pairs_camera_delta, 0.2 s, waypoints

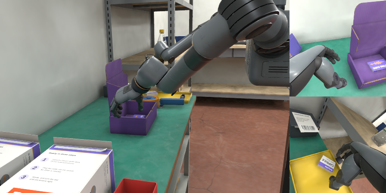R 56 -104 1609, 3 96 26, -27 -25 93, 42, tips 17 6 119, 27 86 121, 6 44 75, -13 40 67. L -55 45 968, 12 69 71, 99 -3 -13, 60, tips 17 -9 124, 27 -85 125, 6 -85 125, -16 -85 121. Base. Camera 1199, -3 -96 -27

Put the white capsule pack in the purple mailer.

R: position x=+4 y=-8 z=+28 rotation rx=+0.1 ry=+4.3 rz=+1.2 grip=+1 thumb thumb_x=+0 thumb_y=+0 thumb_z=+0 index index_x=+0 index_y=+0 index_z=+0 middle middle_x=+0 middle_y=+0 middle_z=+0 ring ring_x=+0 ring_y=+0 ring_z=+0 | L: position x=+0 y=+0 z=+0 grip=-1 thumb thumb_x=+0 thumb_y=+0 thumb_z=+0 index index_x=+0 index_y=+0 index_z=+0 ring ring_x=+0 ring_y=+0 ring_z=+0 | base forward=+0 left=+0 turn_left=+0.0
